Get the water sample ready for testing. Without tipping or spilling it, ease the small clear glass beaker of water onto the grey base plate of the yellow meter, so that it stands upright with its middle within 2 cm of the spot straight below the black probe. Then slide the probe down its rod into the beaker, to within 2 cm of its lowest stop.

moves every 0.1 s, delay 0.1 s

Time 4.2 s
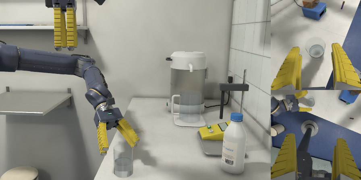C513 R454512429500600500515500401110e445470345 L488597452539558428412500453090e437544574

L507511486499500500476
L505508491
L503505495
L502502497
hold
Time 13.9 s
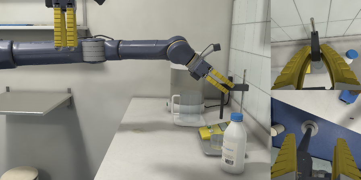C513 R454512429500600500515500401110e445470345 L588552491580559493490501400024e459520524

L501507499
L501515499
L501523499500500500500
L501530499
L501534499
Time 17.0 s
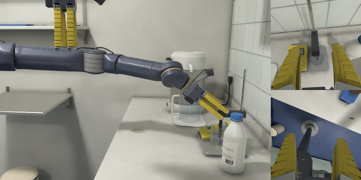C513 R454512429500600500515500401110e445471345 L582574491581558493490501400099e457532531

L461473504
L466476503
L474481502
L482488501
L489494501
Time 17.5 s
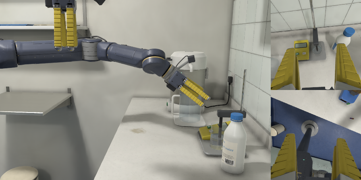C513 R454512429500600500515500401110e445471345 L565562493581558492490500400110e451521552

L496497500
hold
hold
L500500500
hold
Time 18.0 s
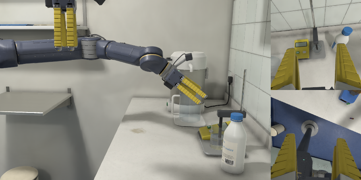C513 R454512429500600500515500401110e445471345 L563561493581559492490500400110e451519554

hold
hold
hold
hold
hold
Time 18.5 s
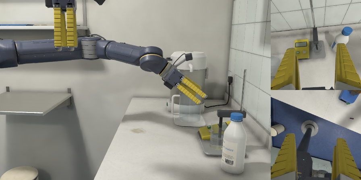C513 R454512429500600500515500401110e445470345 L563561493581559492490500400110e450519554

done
